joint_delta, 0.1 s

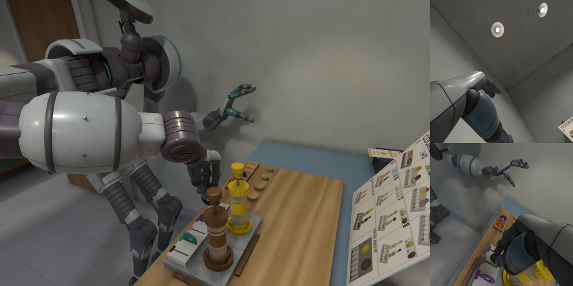R joints 130 68 -114 121 118 -48 -54, 552 -206 139, 0 3 -100, -1 100 3, 0, tips 21 48 152, 33 67 154, 9 65 154. L joints -9 14 17 141 12 21 5, 477 313 249, 100 -1 -2, -2 9 -100, 119, tips 21 14 152, 30 -130 154, 6 -130 154. Torso joints 422. Base. Camera 876 -690 543, -47 79 -40, 87 49 -5

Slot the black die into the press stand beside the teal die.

R502547501466540447423500t503519492i498491496m498489495 L501498500500499500499500t500500500i500500500m500500500
